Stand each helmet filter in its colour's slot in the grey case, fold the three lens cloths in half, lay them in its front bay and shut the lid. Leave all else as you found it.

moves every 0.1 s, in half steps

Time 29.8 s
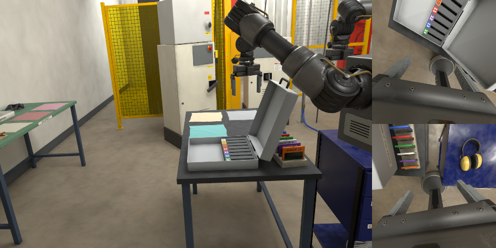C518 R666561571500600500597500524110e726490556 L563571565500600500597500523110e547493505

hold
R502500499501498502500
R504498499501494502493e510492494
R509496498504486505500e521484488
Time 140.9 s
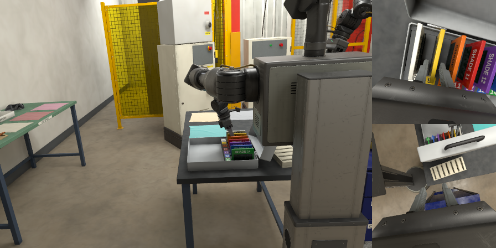C518 R650549572458591502504500600039e730500533 L558648629534594499496500400027e508551581

L490454501e486464496
L489446496e480458496
L489438493498500501503
L487434482500500506500
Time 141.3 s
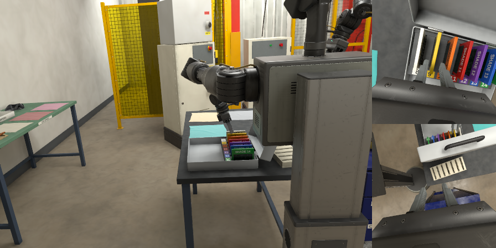C518 R650549572458591502504500600039e730499533 L556638629534594499496500400027e505543580

L484430469499500508504
L484428456500500513500
L483424446500500516500
L485422442500500516500
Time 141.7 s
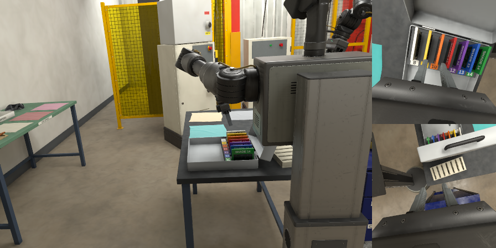C518 R650549572458591502503500600039e730499533 L552623621526597500496501400031e499530576

L484424440499500517504
L484424440499500517500e492428475
L484422440499502517500
L484422440499502517500
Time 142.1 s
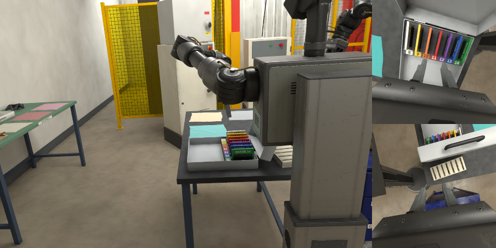C518 R650549572458591502503500600039e730500533 L549608609515599500496501400035e495516570

L484422440500500518504
L485426445499500517500
L486432449500500516500
L488448461499500511500
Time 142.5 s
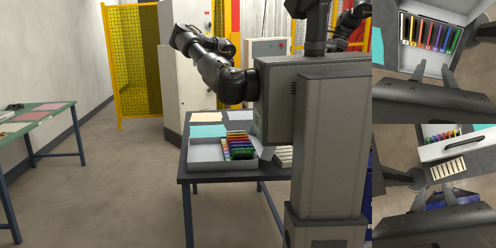C518 R650549572458591502503500600039e730499533 L546593598504600501496501400039e495504564

L492466475499500508500
L497484490
L499496496
hold
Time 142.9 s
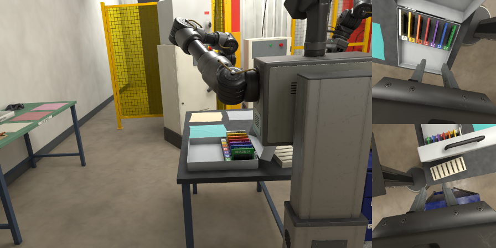C518 R650549572458591502504500600039e730499533 L545588595500600501496501400039e495501562

hold
hold
B500500501
B500500505
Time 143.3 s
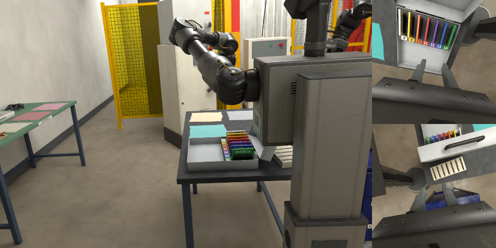C518 R650549572458591502503500600039e730499533 L545588594500600500496500400039e495501562

B500500512
B500500520
L497500500 B500500527
B500500534
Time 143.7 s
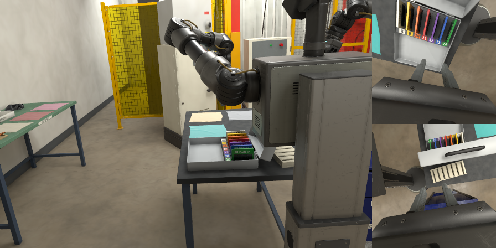C518 R643549575458591499497500600039e727500540 L537588591500600500503500400039e490501557

R497500500 B500500540
L499500498 B500500545
B500500550
B500500556
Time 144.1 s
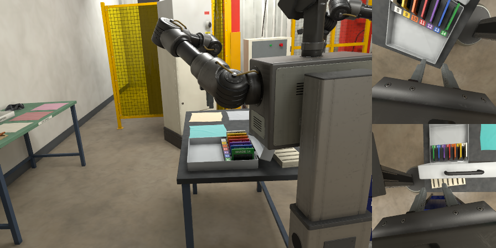C518 R628549580458591493483500599039e716500557 L520588581500600500517500401039e479501542

R497498500 B500500561
B500500566
L497500497 B500500570
R499500498 B500500574
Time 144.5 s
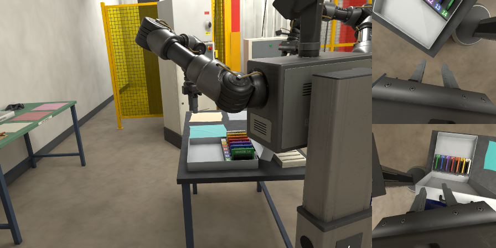C518 R605549584460591485464500593039e697499578 L499589563500600500536500407039e467501517

B500500577
L500498500 B500500581
B500500581
B500500583
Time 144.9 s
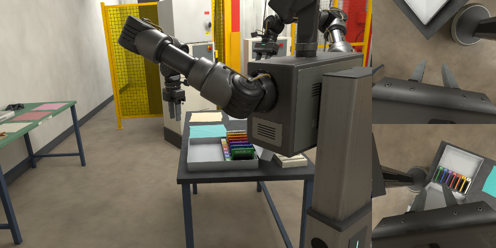C518 R577549582465591476442500582039e668499598 L480588536500600500557500418039e460501485

B500500585
L500500497 B500500586
B500500586
B500500586
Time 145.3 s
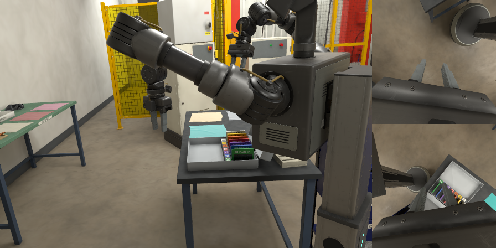C518 R552549574472591469425500567039e633499611 L468588507500600500574500433039e460501448

B500500584
B500500584
B500500582
B500500579
